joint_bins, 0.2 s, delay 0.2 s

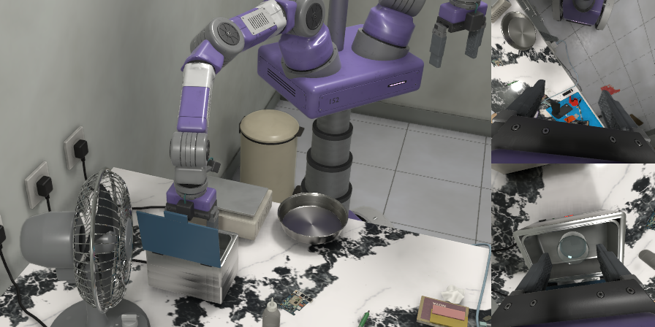R joints 68 62 41 50 -54 67 15, 390 -639 132, 0 0 -100, 72 69 0, 78. L joints -32 30 1 86 -18 76 39, 429 -11 441, 0 0 -100, 0 100 0, 94. Torso joints 324. Camera 1452 -1097 1117, -72 40 -57, 47 88 2

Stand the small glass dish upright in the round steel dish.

127 135 126 122 128 125 126 213 128 128 128 128 128 128 128 255 128
